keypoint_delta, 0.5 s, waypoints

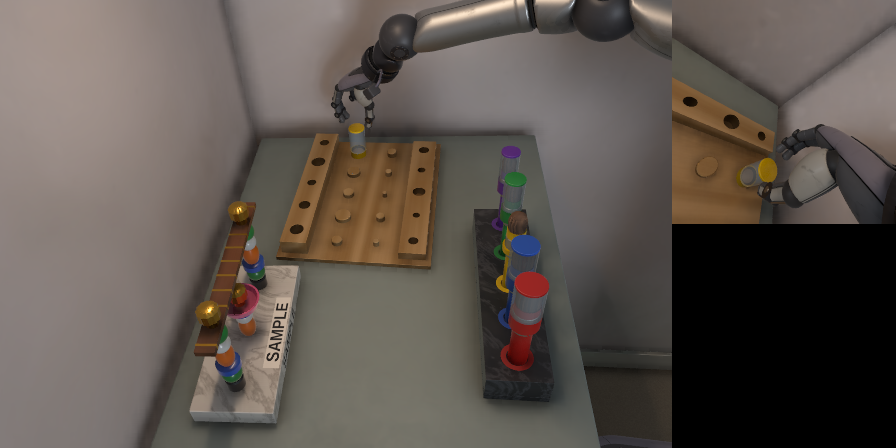R -24 599 914, 0 100 0, -79 0 61, 41, tips 13 12 105, 20 66 105, 5 66 105, -8 34 55. Base. Camera 687, -7 68 73, 99 10 0

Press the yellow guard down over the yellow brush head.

R500521500488500508512500490t500508500i500492500m500491500r500500499 B500500500
